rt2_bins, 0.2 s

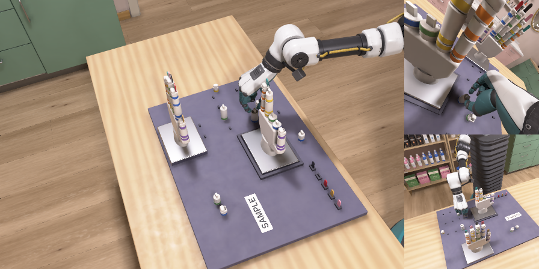R 540 -583 914, 0 0 -100, 98 -22 0, 7, tips 15 31 124, 15 62 125, 6 43 74, -10 40 66, -21 39 60. Base. Camera 1010 107 1783, -25 -60 -76, -87 49 -9

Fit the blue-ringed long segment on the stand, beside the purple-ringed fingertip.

0 128 128 127 128 128 128 236 128 128 128 128 128 128 128 128 128 128 128 128 128 128 128 128 128 128
